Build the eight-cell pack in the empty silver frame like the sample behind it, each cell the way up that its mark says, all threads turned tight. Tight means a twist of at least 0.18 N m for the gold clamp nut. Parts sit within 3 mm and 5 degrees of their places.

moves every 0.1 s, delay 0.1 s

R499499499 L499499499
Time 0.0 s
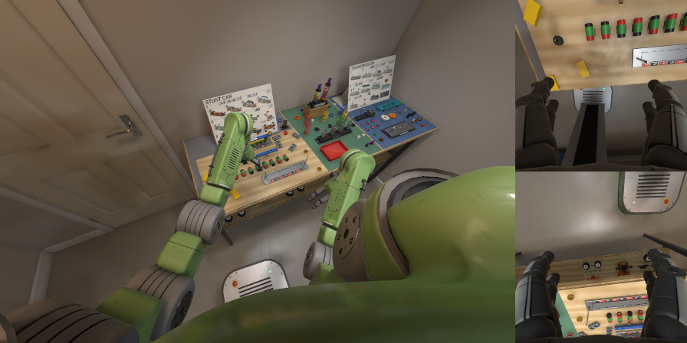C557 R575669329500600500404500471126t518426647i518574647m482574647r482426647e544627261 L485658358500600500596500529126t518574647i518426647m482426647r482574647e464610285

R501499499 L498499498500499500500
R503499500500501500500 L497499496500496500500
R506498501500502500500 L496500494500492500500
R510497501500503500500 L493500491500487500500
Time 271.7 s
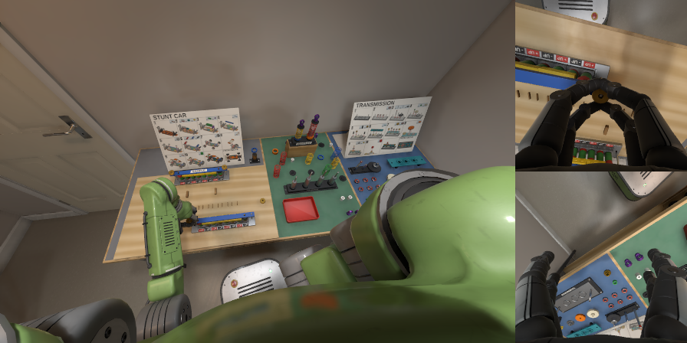C557 R629653295500600500410500544126t518426647i518574647m482574647r482426647e563618268 L430674307500600500402500480000t519503646i518494646m482495646r482504647e449625233

L501499499500552500500
L500499499500552500500
L500499499500552500500
L500499499501552500500
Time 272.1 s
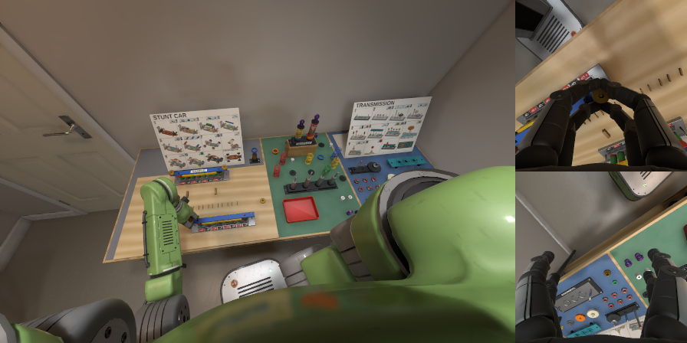C557 R629653295500600500410500544126t518426647i518574647m482574647r482426647e563618268 L430674307500600500417500555000t519503646i518494646m482495646r482504647e449622233

L500499499501552500500
L500499499500552500500e500499499
L500499499500552500500
L500499499500552500500e500500499
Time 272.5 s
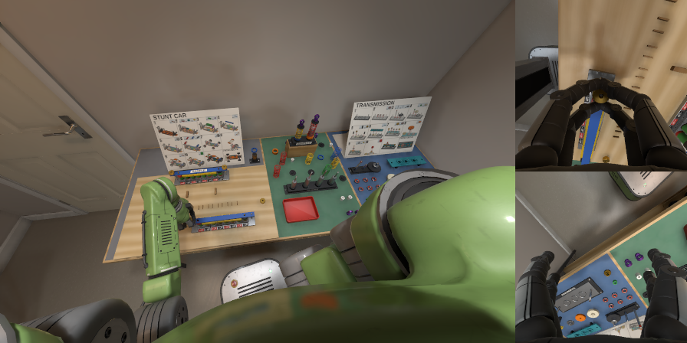C557 R629653295500600500410500544126t518426647i518574647m482574647r482426647e563618268 L430674307500600500481500598000t519503646i518494646m482495646r482504647e449619233

L500499499501552500500e500502499
L500499499501552500500
L500499499500552500500e500499500
L500499499500552500500e500500501
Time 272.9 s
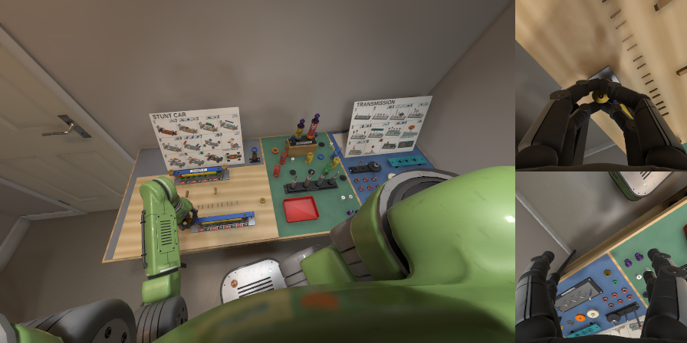C557 R629652295500600500410500544126t518426647i518574647m482574647r482426647e563617268 L430673307500600500557500582000t519503646i518494647m482495646r482504647e449618232

L500499499500552500500e500502500
L500499499500540500500
L500499499500519500500
hold
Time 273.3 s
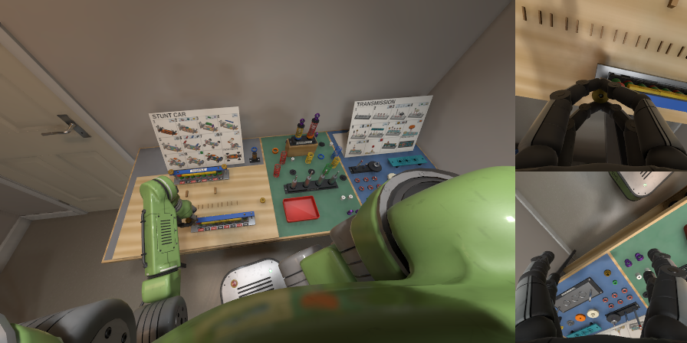C557 R629652295500600500410500544126t518426647i518574647m482574647r482426647e563617268 L430672307500600500597500525000t519503646i518494647m482495646r482504647e449618232

hold
Lt500477485i500535476m500533477
Lt500485490i500526483m500524484r500475483
Lt500500498i500507495m500505496r500495495
Lt499511501i500492500m500491500r500510500
Lt499512501i500490501m500490501r500511501
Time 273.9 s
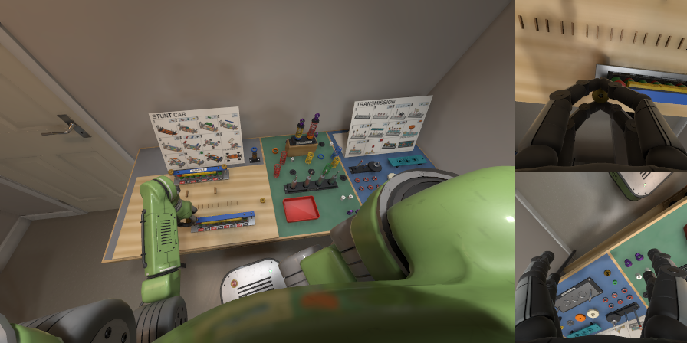C557 R629652295500600500410500544126t518426647i518574647m482574647r482426647e563617268 L430672307500600500598500521000t519504646i518494646m482494646r482505646e449618232

Lr500510501
Li500494501
hold
L499500499i500499500
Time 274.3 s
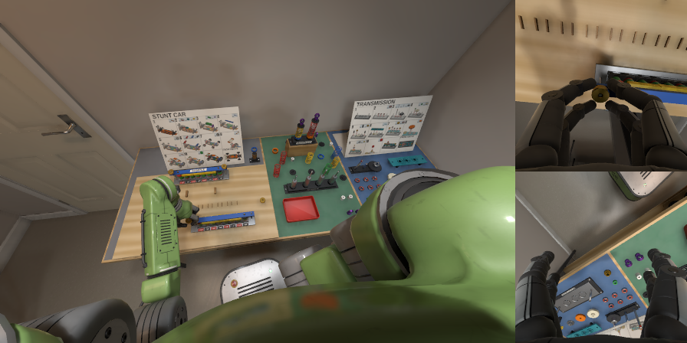C557 R629652295500600500410500544126t518426647i518574647m482574647r482426647e562617268 L430672307500600500598500521015t518516647i518485647m482485646r482515647e449618233

hold
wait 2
L500498499
L501493500500499500500
L504487501500497500500t500503500i500497500m500497500r500503500
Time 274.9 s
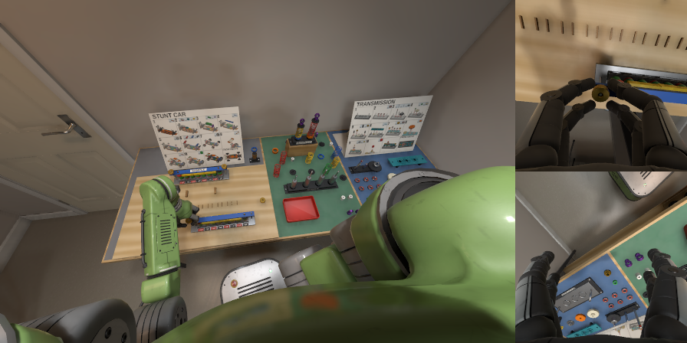C557 R629652295500600500410500544126t518426647i518574647m482574647r482426647e563617268 L430671307500600500598500521016t518516647i518484647m482484647r482516647e449617232

L512486504500490500500m500496500
L522487508500481500500r500503500
L535492513500470500500
L545497517500462499500
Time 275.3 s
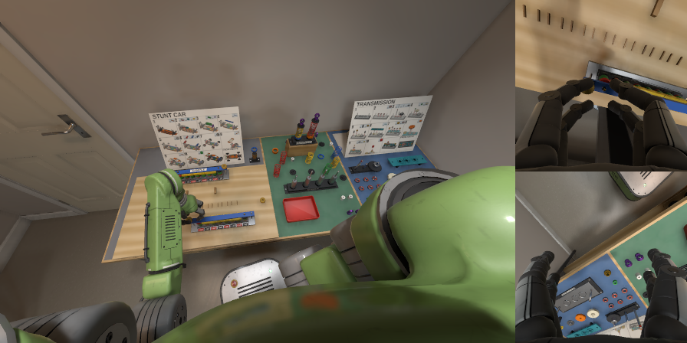C557 R629652295500600500410500544126t518426647i518574647m482574647r482426647e563617269 L438666310499600500591501542022t518519647i518481647m482481647r482519647e449616234

L551499520500457499500
L553500521500455499500
L553500521500454500500
L554501520500454500500
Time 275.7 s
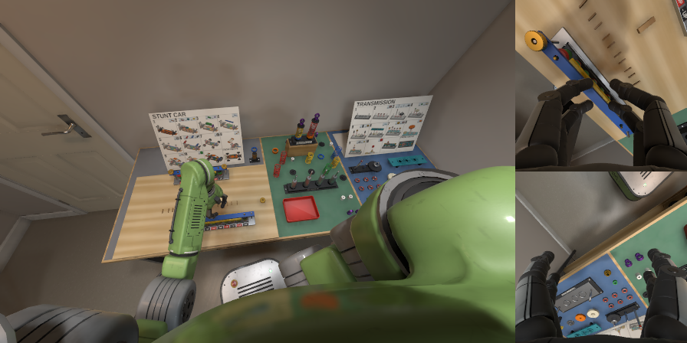C557 R629652295500600500410500544126t518426647i518574647m482574647r482426647e563617268 L460666318499600499546501589022t518519647i518481647m482481647r482519647e450621243

L554504520501454499500
L554509520501454499500
L553518521501454499500
L552527520501455499500
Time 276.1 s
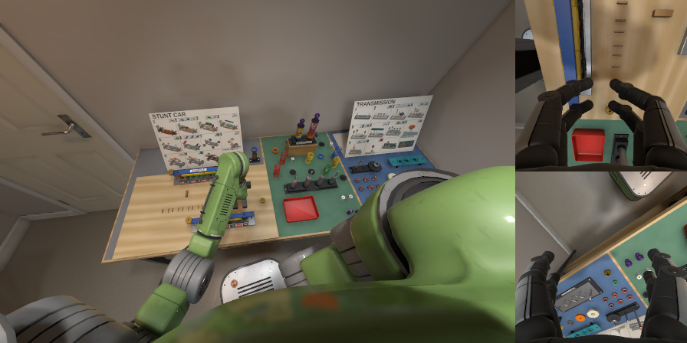C557 R629652295500600500410500544126t518426647i518574647m482574647r482426647e562617268 L484669328499600499479500598022t518519647i518481647m482481647r482519647e457625257

L546531518501459499500
L538530515501466499500
L526523509501477499500
L515515505501486499500
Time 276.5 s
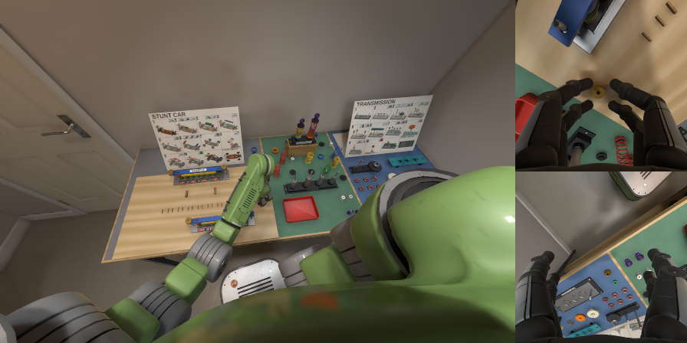C557 R629652295500600500410500544126t518426647i518574647m482574647r482426647e562617268 L503682335499600499430500571022t518519647i518481647m482481647r482519647e467629267

L505507502501493498500
L500501500
hold
hold
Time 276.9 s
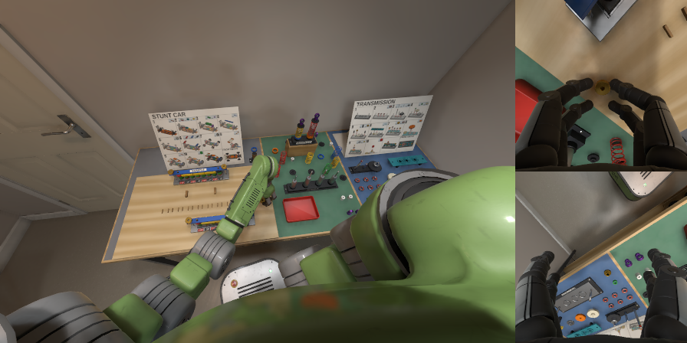C557 R629652295500600500410500544126t518426647i518574647m482574647r482426647e562617268 L506684336500600500424501565022t518519647i518481647m482481647r482519647e469630269

hold
hold
L499500499
L498500499
hold
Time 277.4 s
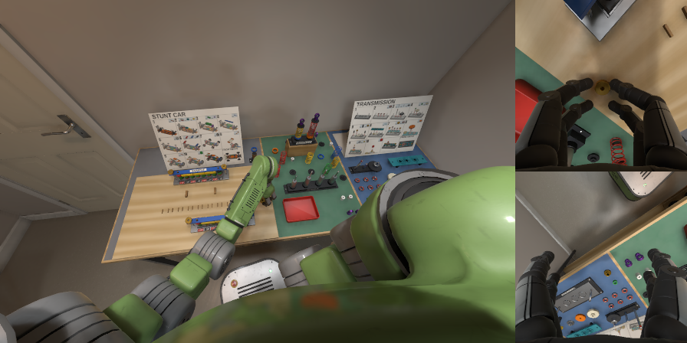C557 R629652295500600500410500544126t518426647i518574647m482574647r482426647e562617268 L506685336501600500424501565022t518519647i518481647m482481647r482519647e469630269

hold
hold
L500502499
L499506500
L499509500
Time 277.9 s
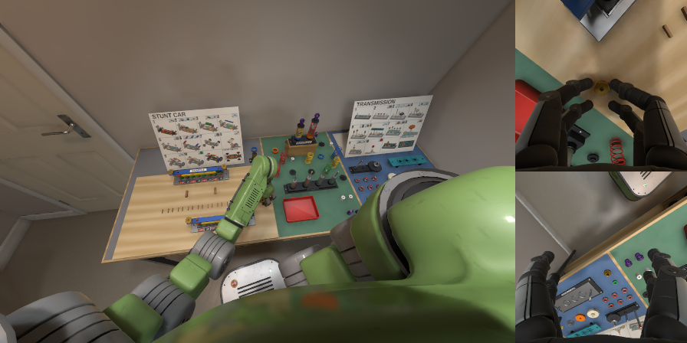C557 R629652295500600500410500544126t518426647i518574647m482574647r482426647e562617268 L506685336501600500424501565022t518519647i518481647m482481647r482519647e469630269

L499510499
L499508498
L499505499
L500502499
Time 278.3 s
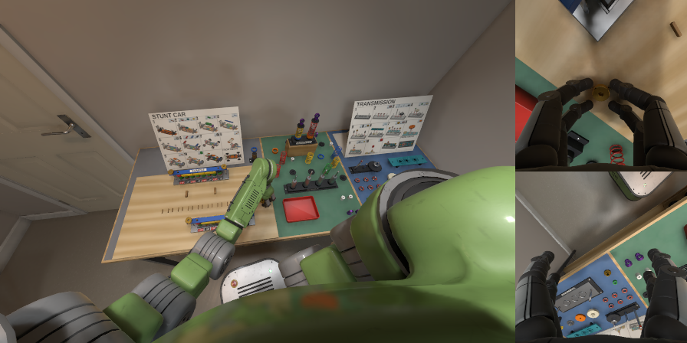C557 R629652295500600500410500544126t518426647i518574647m482574647r482426647e562617268 L506689336500600500424501565022t518519647i518481647m482481647r482519647e469631269

hold
hold
Lt500497500i500504500m500503500r500497500
Lt500495500i500506500m500505500r500495500
hold
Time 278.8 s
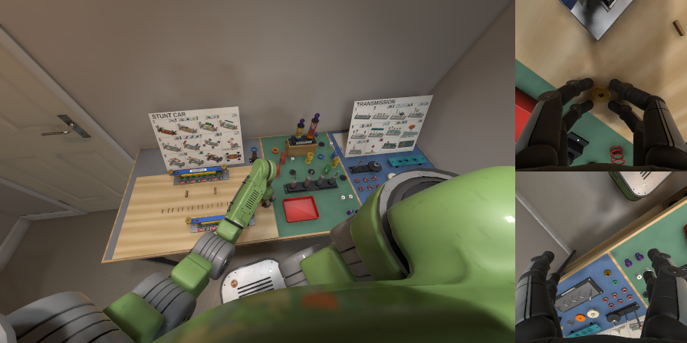C557 R629652295500600500410500544126t518426647i518574647m482574647r482426647e562617268 L506690337501600500424501565019t518518647i518482647m482482647r482518647e469631269

Lt500495500i500506500m500505500r500495500
Lt500495500i500506500m500505500r500495500
Lt500495500i500506500m500505500r500495500
Lt500495500i500506500m500505500r500495500
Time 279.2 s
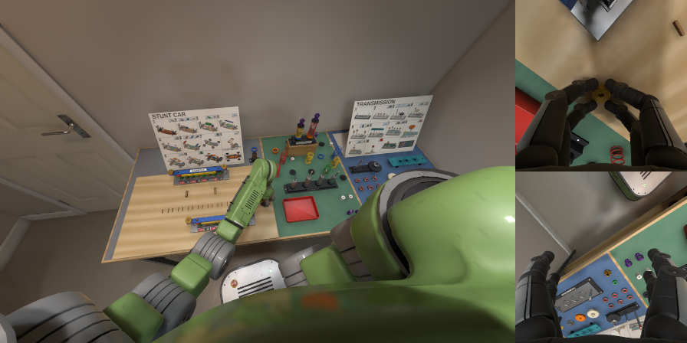C557 R629652295500600500410500544126t518426647i518574647m482574647r482426647e562617268 L506690337501600500424501565006t518511647i518489647m482487647r482512647e469631269

Lt500495500i500506500m500505500r500495500
Lt500495500m500505500r500495500
Lt500498500i500502499m500503500r500499500
Lt500490495i500517492m500515493r500485493
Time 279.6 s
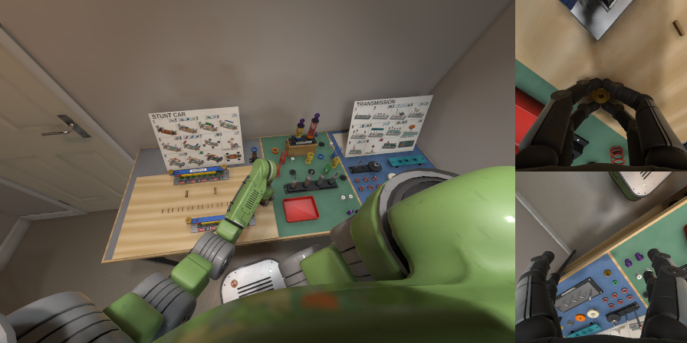C557 R629652295500600500410500544126t518426647i518574647m482574647r482426647e562617268 L506690337501600500424501565000t518507647i518493648m482492647r482508647e469631269

Lt500480489i500529482m500528484r500472484
Lt500474484i500537474m500535476r500464476
hold
Lr500467477
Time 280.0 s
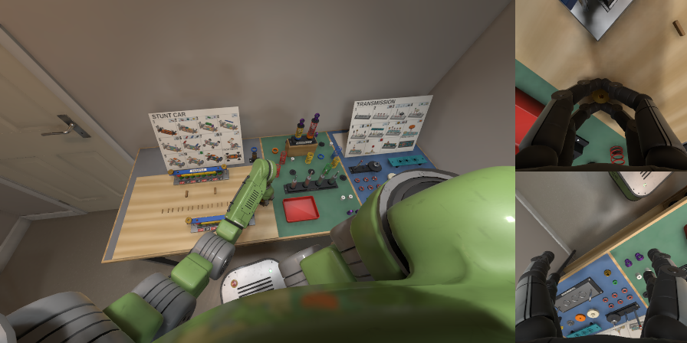C557 R629652295500600500410500544126t518426647i518574647m482574647r482426647e562617268 L506690337501600500424501565000t519505646i518495647m482495646r482505646e469631269

hold
hold
L499500499
hold
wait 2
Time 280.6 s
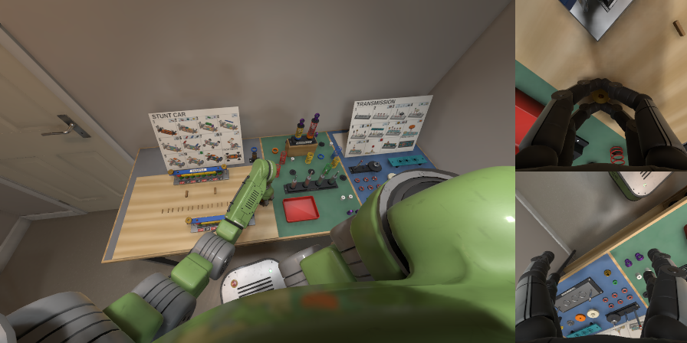C557 R629652295500600500410500544126t518426647i518574647m482574647r482426647e562617268 L506690337501600500424501565000t519505646i518495647m482495646r482505646e469631269

L499491497500495501500
L497482495500488501500
L495469491500478500500
L493458487500468500500
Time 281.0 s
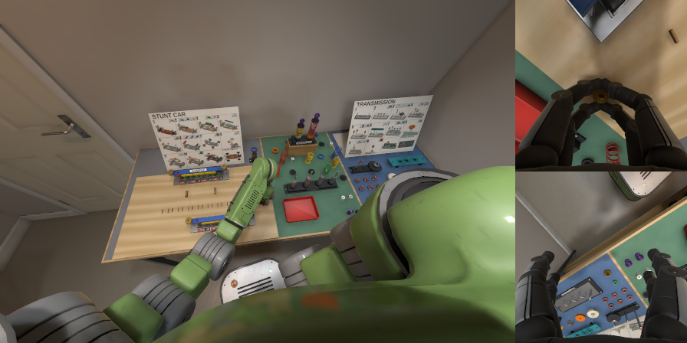C557 R629652295500600500410500544126t518426647i518574647m482574647r482426647e562617268 L505686336500600500418500558000t519505646i518495647m482495646r482505646e469631268

L491456484500460500500
L490462482500454500500
L490476482499451500500e495495491
L490489483499451500500
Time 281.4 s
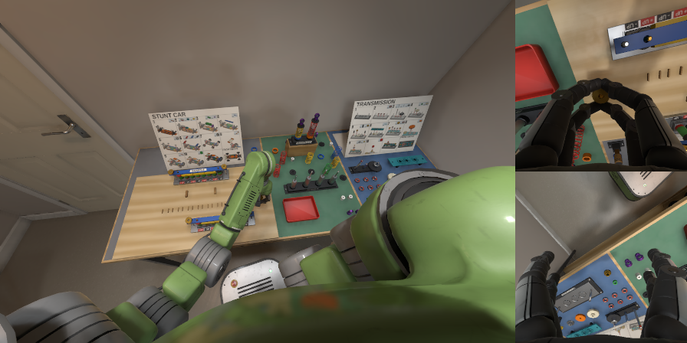C557 R629652295500600500410500544126t518426647i518574647m482574647r482426647e562617268 L502669330500600501400500504000t519505646i518495647m482495646r482505646e466629264

L490496483499451500500
L490500482499452500500
L490500482499452500500
L489500482499453500500
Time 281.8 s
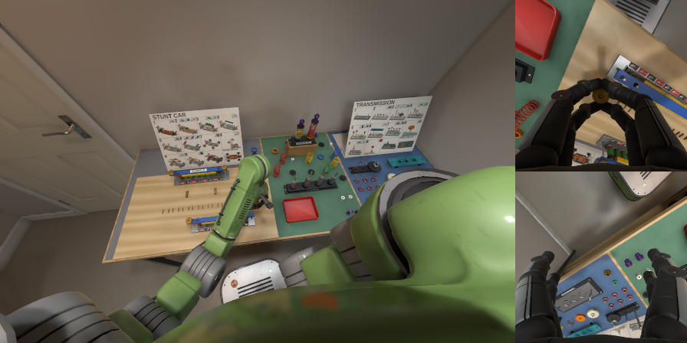C557 R629653295500600500410500544126t518426647i518574647m482574647r482426647e562618268 L498667322500600501424501435000t519505646i518495647m482495646r482505646e463632259

L490499484499457501500
L492501486500463501500
L495504490500474500500
L497506494500485500500
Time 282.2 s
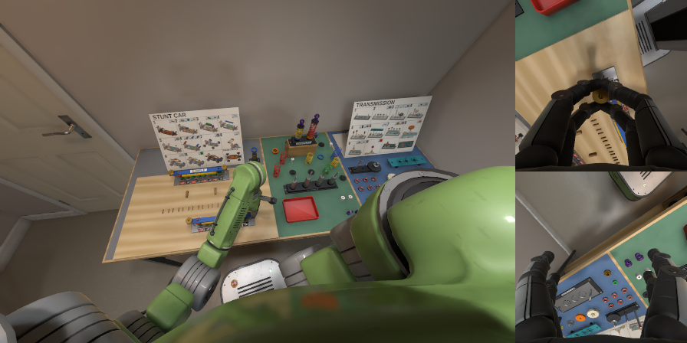C557 R629653295500600500410500544126t518426647i518574647m482574647r482426647e562618268 L494667316500600500479500402000t519505646i518495647m482495646r482505646e460633253

L498504497500493500500
hold
hold
L499500499
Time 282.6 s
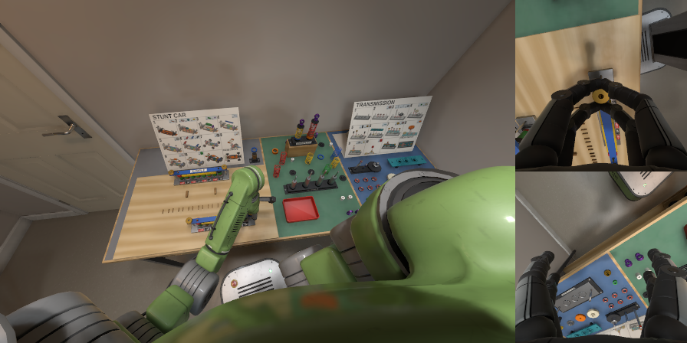C557 R629653295500600500410500544126t518426647i518574647m482574647r482426647e562618268 L493669314500600500494500400000t519505646i518495647m482495646r482505646e459634251

L499501499
L499502500
L500503500e500499501
L500503499e499499500
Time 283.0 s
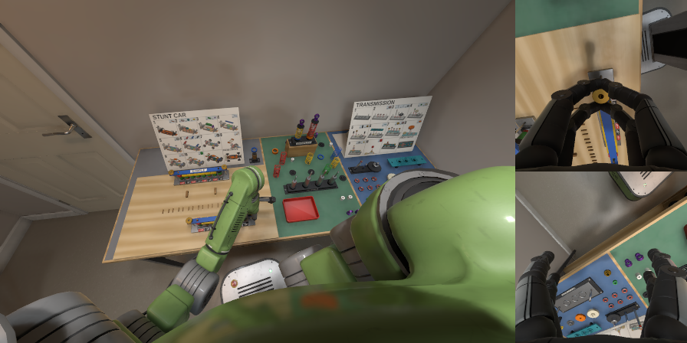C557 R629653295500600500410500544126t518426647i518574647m482574647r482426647e562618268 L493670315500600500493500400000t519505646i518495647m482495646r482505646e459635251

L499504499e499500499
L499505499e499500499
L499504499e499500500
L499503499e499500500
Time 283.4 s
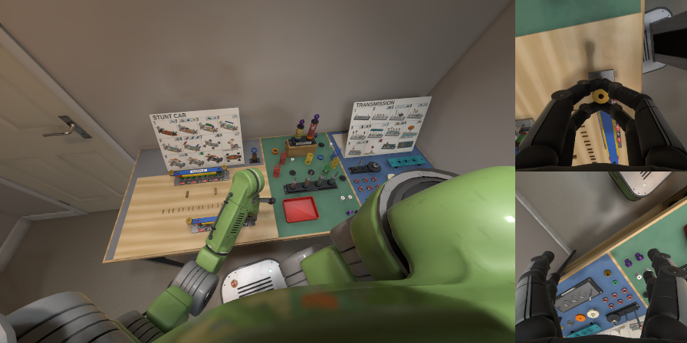C557 R629653295500600500410500544126t518426647i518574647m482574647r482426647e562618268 L493672315500600500493500400000t519505646i518495647m482495646r482505646e459635250

Le500500500
hold
hold
L500500499500522500500t500481489i500529482m500526484r500474484
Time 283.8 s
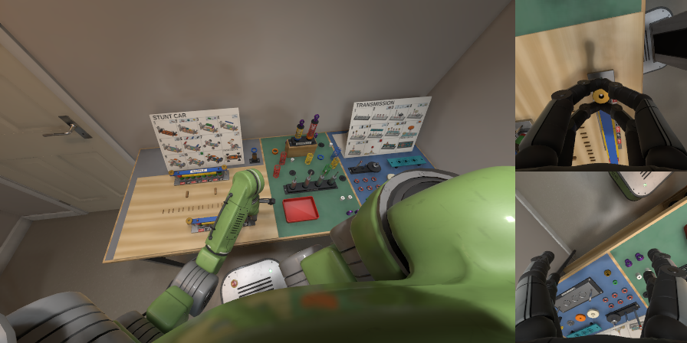C557 R629653295500600500410500544126t518426647i518574647m482574647r482426647e562618268 L493673315500600500493500400000t519505646i518495647m482495646r482505646e459635250

L500500499500544500500t500483491i500527484m500524486r500476486
L499499499500552500500t500481489i500529482m500526484r500474484
L499499499500552500500t500479487i500532479m500529481r500471481
L499500499500552500500t499477486i500535476m500532478r500468478
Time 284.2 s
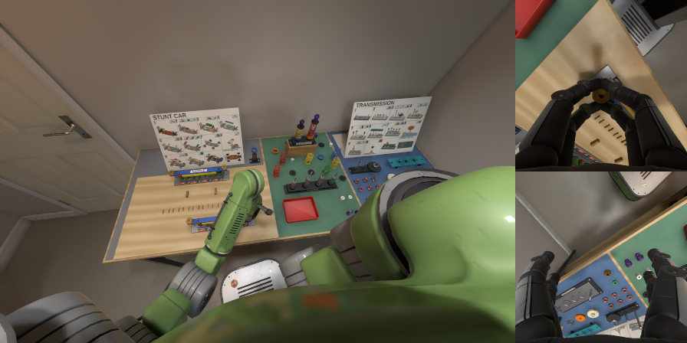C557 R629653295500600500410500544126t518426647i518574647m482574647r482426647e562618268 L493673314500600500436500423000t519505646i518495647m482495646r482505646e458633250

L499500499500552500500t499476485i500536475m500533477r500467477
L499499499500552500500
L499499499500553500500
L500499499500553500500t500476485
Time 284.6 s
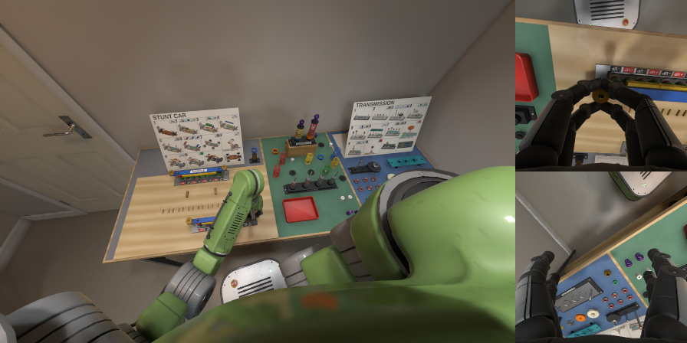C557 R629653295500600500410500544126t518426647i518574647m482574647r482426647e562618268 L493673314500600500400499492000t519504646i518495647m482495646r482505646e458631249

L499499499500552500500
L499499499500552499500
L499499499501553499500
L499499499501553500500
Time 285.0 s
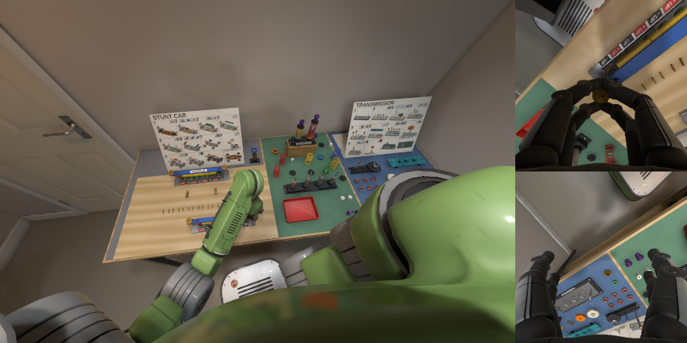C557 R629653295500600500410500544126t518426647i518574647m482574647r482426647e562618268 L493673314500600500425500566000t519504646i518495647m482495646r482505646e458627248

L500499499500552500500
L499499499500552500500
L499499499500552500500
L499499499501552500500
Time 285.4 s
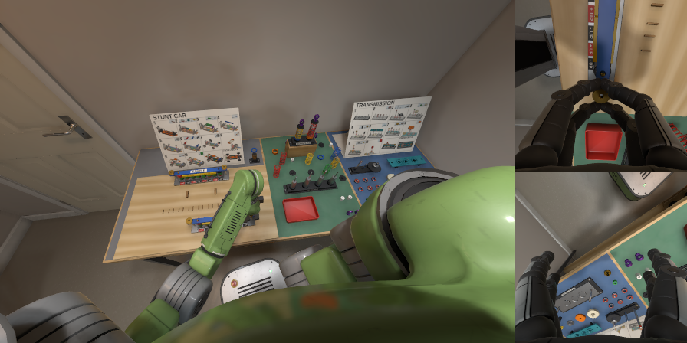C557 R629653295500600500410500544126t518426647i518574647m482574647r482426647e562618268 L493673314500600500495500600000t519504646i518495647m482495646r482505646e457624248

L499499499501552499500
L499499499500553500500
L499499499500553500500
L500499500500552500500
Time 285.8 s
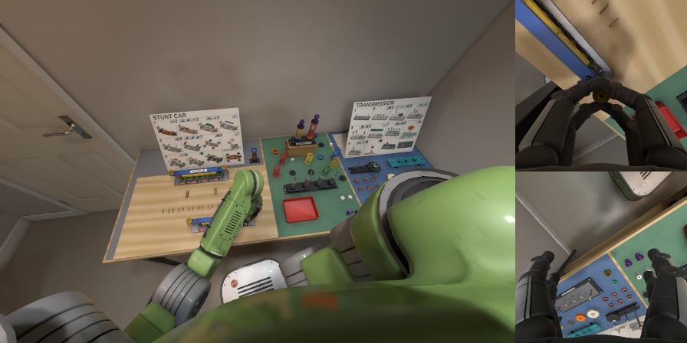C557 R629653295500600500410500544126t518426647i518574647m482574647r482426647e562618268 L493673314500600500568500573000t519504646i518495647m482495646r482505646e457621247

L499499499500552500500
L499499499500553499500
L500499499500553499500
L499499499501553500500
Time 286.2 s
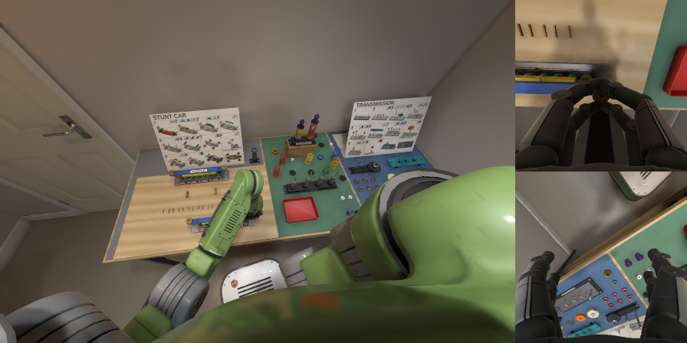C557 R629653295500600500410500544126t518426647i518574647m482574647r482426647e562618268 L493673314500600499600500503000t519504646i518495647m482495646r482505646e457618247

L499499499501549500500
L500499499500530500500
hold
Lt499479487i500533478m500530480r500470480
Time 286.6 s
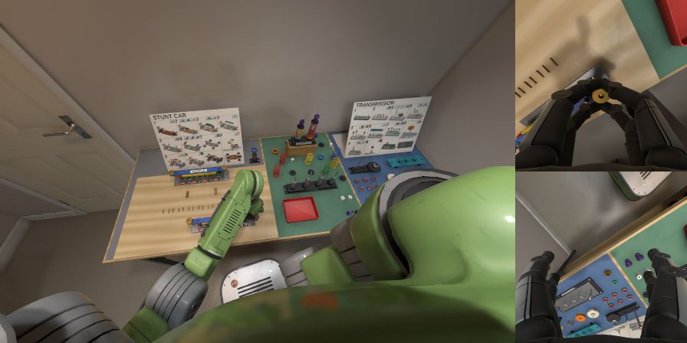C557 R629653295500600500410500544126t518426647i518574647m482574647r482426647e562618268 L493673314500600500586500448000t519504646i518495647m482495646r482505646e457615247

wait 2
Lt500485492i500524485m500522487r500478487
L499499499500501500500t500499497i500506495m500505496r500495496
Lt500508500i500493499m500493500r500508500
Lt500509501i500491500m500491501r500509501
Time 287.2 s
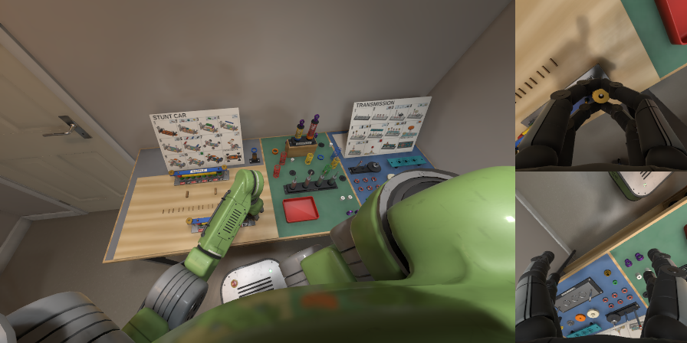C557 R629653295500600500410500544126t518426647i518574647m482574647r482426647e562618268 L493673314500600500585500448000t519506645i518494646m482494646r482506646e457615247

Li500492501
hold
hold
hold
hold
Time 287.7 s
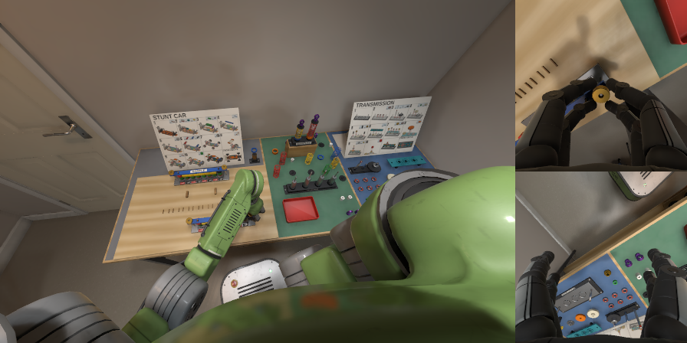C557 R629653295500600500410500544126t518426647i518574647m482574647r482426647e562618268 L493673314500600500585500448011t519514647i518486647m482486647r482514647e457615247

L499499500500496499500
L499498500500476500500
L500497499500455500500
L500498499500446500500
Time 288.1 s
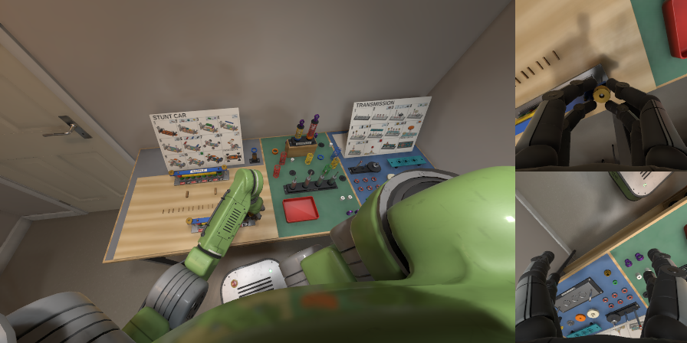C557 R629653295500600500410500544126t518426647i518574647m482574647r482426647e562618268 L493673315500600500596500471012t519514647i518486647m482486647r482514647e457616247

L499498499500444500500
L499499499500443500500
L500500499500443500500
L500500499500444500500
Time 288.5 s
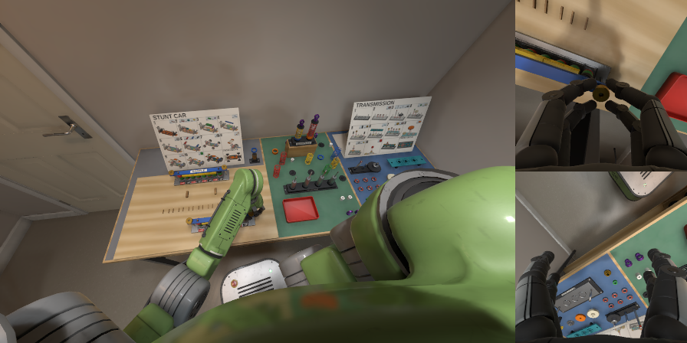C557 R629653295500600500410500544126t518426647i518574647m482574647r482426647e562618268 L493672315500600500585500553012t519514647i518486647m482486647r482514647e457620247

L499500499500444500500
L499499499500444500500
L499499499500444500500
L500500499500443500500
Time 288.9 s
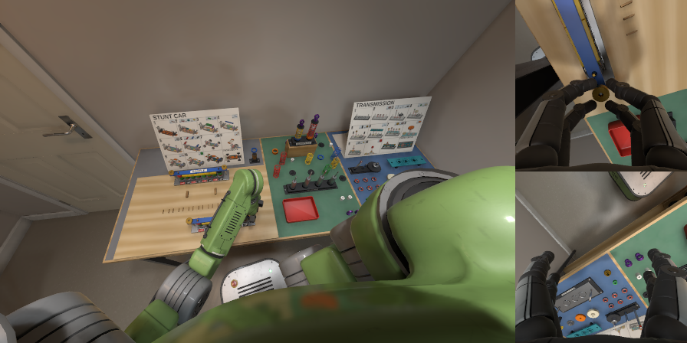C557 R629653295500600500410500544126t518426647i518574647m482574647r482426647e562618268 L493672315500600500515500599012t519514647i518486647m482486647r482514647e457624247

L500500499499444500500
L499499500499444500500
L499499500500443500500
L499500499500444500500
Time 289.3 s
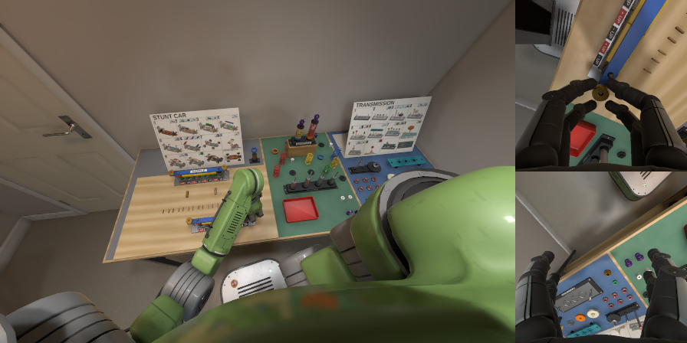C557 R629653295500600500410500544126t518426647i518574647m482574647r482426647e562618268 L493672315500600500435500576012t519514647i518486647m482486647r482514647e458628249

L499500499500444500500
L499500499500444500500
L500500499500444500500
L500499499500443500500
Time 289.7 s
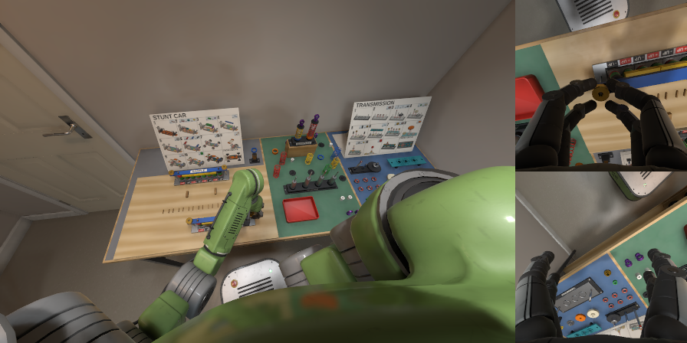C557 R629653295500600500410500544126t518426647i518574647m482574647r482426647e562618268 L493672315500600500400500501012t519514647i518486647m482486647r482514647e458632249

L499499499500444500500
L499500499499444500500
L499500499499444500500
L499500499500444500500
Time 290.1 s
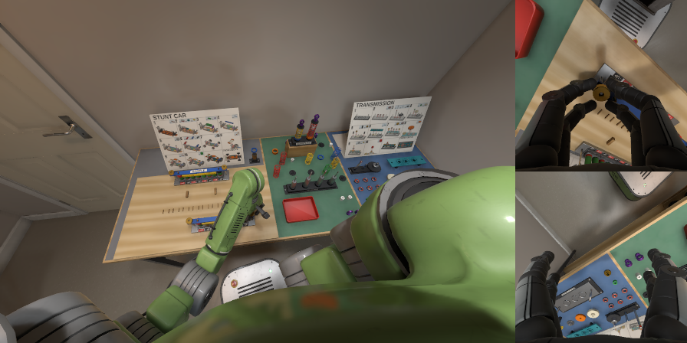C557 R629653295500600500410500544126t518426647i518574647m482574647r482426647e562618268 L493672315500600500434499425012t519514647i518486647m482486647r482514647e459635250

L500501499501444500500
L500502499500444500500
L499502499500448500500
L499501499500467500500
